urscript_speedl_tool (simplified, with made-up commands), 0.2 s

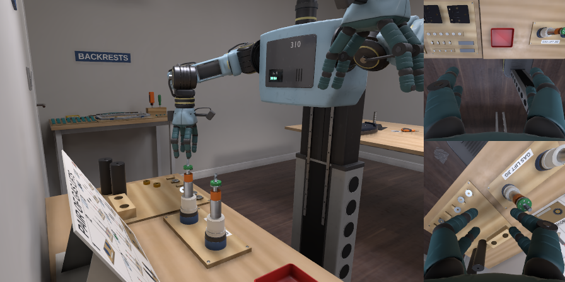R -82 212 839, -1 100 -1, -16 -1 -99, 52, tips 19 -34 131, 19 34 131, -19 34 131, -19 -34 131. L 243 3 448, 0 100 0, -51 0 86, 112, tips 19 66 131, 19 -66 131, -19 -66 131, -19 66 131. Base. Camera 416, 0 21 98, 100 0 0

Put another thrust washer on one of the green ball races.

right: speedl(in_tool([0.001, -0.123, 0.209, 0.00, 0.01, -0.35]), a=5)
right: rq_move(136)
right: set_thumb([0.000, 0.000, 0.000])
right: set_index([0.000, 0.000, 0.000])
right: set_middle([0.000, 0.000, 0.000])
right: set_ring([0.000, 0.000, 0.000])
left: speedl(in_tool([0.000, 0.002, 0.000, 0.00, 0.00, 0.00]), a=5)
left: rq_move(0)
left: set_thumb([0.000, 0.000, 0.000])
left: set_index([0.000, 0.000, 0.000])
left: set_middle([0.000, 0.000, 0.000])
left: set_ring([0.000, 0.000, 0.000])
set_base([0.000, 0.000, 0.00])
